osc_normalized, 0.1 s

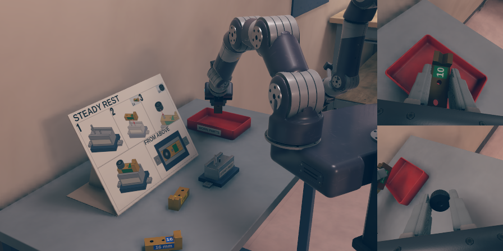R 456 -174 155, 80 3 -59, -19 -93 -31, 31. L 678 20 119, 64 -37 -67, -51 -86 0, 30. Base. Camera -743 885 756, 81 -42 -40, -46 -89 0

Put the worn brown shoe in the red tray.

[0.000, 0.000, 0.000, 0.000, 0.000, 0.000, 1.00, 0.029, -0.041, -0.062, 0.000, 0.000, 0.000, 1.00, 0.000, 0.000, 0.000]
